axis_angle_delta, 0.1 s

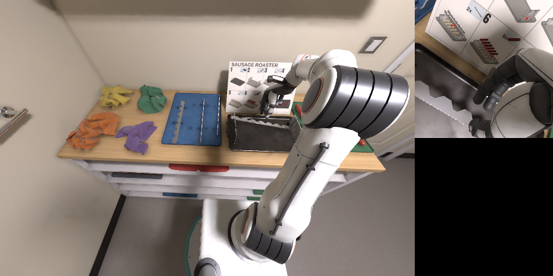R 628 -135 970, -32 7 -95, 95 7 -31, 24, tips 21 43 176, 34 89 177, 9 89 177, -14 59 91, -30 56 84. Base. Head 3 53. Camera 16 159 1535, 60 3 -80, 5 -100 0

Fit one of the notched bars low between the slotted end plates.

position: 0.5 0.2 -0.9; rotation: 0.23 0.96 0.16 9.0; gripper: 2.7; thumb: 0.0 -0.1 0.0; index: 0.0 0.2 0.0; middle: 0.0 0.2 0.0; ring: 0.0 0.0 0.2; little: 0.1 0.0 0.0
base: 0.0 0.0 0.0
